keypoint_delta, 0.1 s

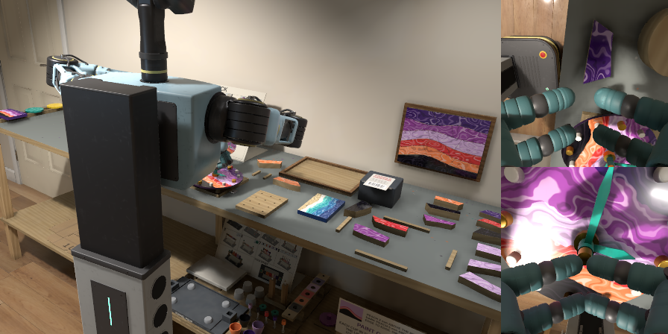R -110 582 1385, -8 100 -2, 94 7 -33, 2, tips 19 -9 109, 19 9 108, -19 5 108, -19 -6 107. L -289 523 1431, 0 100 0, 41 0 91, 14, tips 19 15 109, 19 -15 109, -19 -15 109, -19 15 109. Base. Camera 649, 1 38 93, 100 -4 0

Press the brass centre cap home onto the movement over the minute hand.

R500498500496499500506500497t500497500i500504500m500503500r500497500 L500500500502501504498501496t500500500i500500500m500500500r500500500 B500500500
